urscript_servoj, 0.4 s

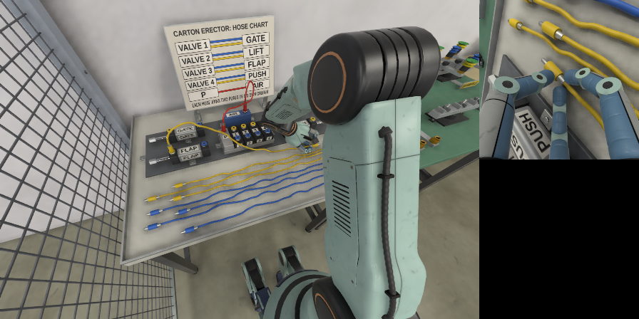R joints 6 24 107 -59 57 -46, 430 -230 18, -8 -73 -68, 9 68 -73, 14, tips 0 -15 147, 13 8 147, -13 8 147. Torso joints 161. Base. Head -17 53. Camera 52 189 553, 58 -18 -80, -29 -96 0
servoj([0.1015, 0.4238, 1.8627, -1.0252, 0.9928, -0.8113])
rq_move(229)
set_thumb([0.000, -0.015, 0.147])
set_index([0.013, 0.008, 0.147])
set_middle([-0.013, 0.008, 0.147])
set_torso([0.161])
set_base([0.000, 0.000, 0.0000])
set_head([-0.2973, 0.9231])

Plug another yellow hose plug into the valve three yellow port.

servoj([0.1119, 0.4112, 1.8980, -1.0703, 0.9515, -0.8094])
rq_move(227)
set_index([0.014, 0.009, 0.148])
set_middle([-0.014, 0.009, 0.147])
